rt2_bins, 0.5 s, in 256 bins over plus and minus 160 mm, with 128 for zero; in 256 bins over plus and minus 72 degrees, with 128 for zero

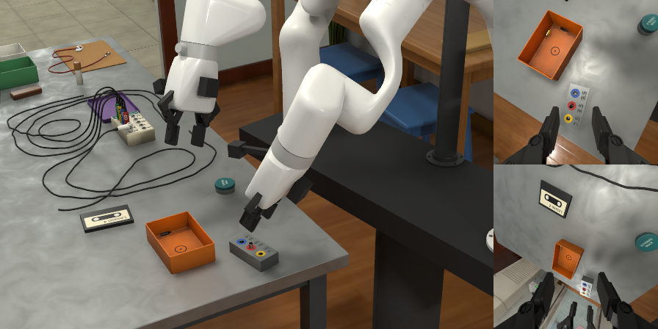R 531 -127 976, 38 17 -91, -91 -8 -40, 60. L 525 94 900, 19 -40 -89, -94 -33 -6, 47. Camera 1278 1103 1699, -51 -71 -49, -79 61 -4

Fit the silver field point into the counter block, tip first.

0 128 127 128 128 128 128 82 90 148 166 144 113 137 56
